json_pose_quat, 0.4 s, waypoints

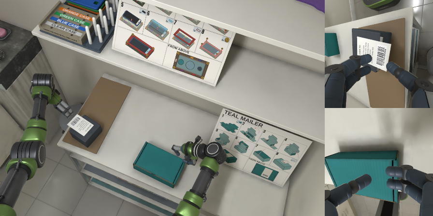R 680 -163 118, -1 29 -96, -9 -95 -29, 22, tips 0 -20 130, 12 19 130, -12 19 130. L 666 441 144, -11 -53 -84, 17 82 -54, 26, tips 0 22 145, 12 -21 147, -12 -21 146. Base. Camera 183 -193 1407, 48 14 -87, 36 -93 5
{"right": {"position": [0.680, -0.163, 0.118], "rotation": [0.148, -0.988, 0.044, 0.010], "gripper": 0.022, "thumb": [0.000, -0.020, 0.130], "index": [0.012, 0.019, 0.130], "middle": [-0.012, 0.019, 0.130]}, "left": {"position": [0.666, 0.441, 0.144], "rotation": [0.030, -0.097, -0.954, 0.282], "gripper": 0.026, "thumb": [0.000, 0.022, 0.145], "index": [0.012, -0.021, 0.147], "middle": [-0.012, -0.021, 0.146]}, "base": [0.000, 0.000, 0.000]}

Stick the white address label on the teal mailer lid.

{"right": {"thumb": [0.000, -0.021, 0.130], "middle": [-0.012, 0.019, 0.129]}, "left": {"position": [0.672, 0.429, 0.092], "rotation": [0.034, -0.105, -0.953, 0.284], "gripper": 0.025, "middle": [-0.012, -0.021, 0.147]}}
